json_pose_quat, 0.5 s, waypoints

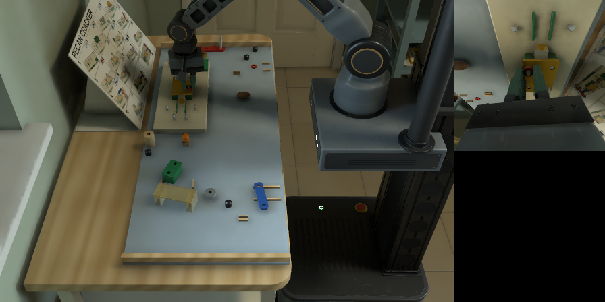R 539 -104 81, 0 1 -100, 98 19 0, 17. Base. Camera 375 1151 1025, 3 -71 -70, -100 -2 -2
{"arm": {"position": [0.539, -0.104, 0.081], "rotation": [0.003, -0.637, -0.771, -0.001], "gripper": 0.017}, "base": [0.000, 0.000, 0.000]}

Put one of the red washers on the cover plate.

{"arm": {"position": [0.540, -0.104, 0.071], "gripper": 0.032}, "base": [0.000, 0.000, 0.001]}
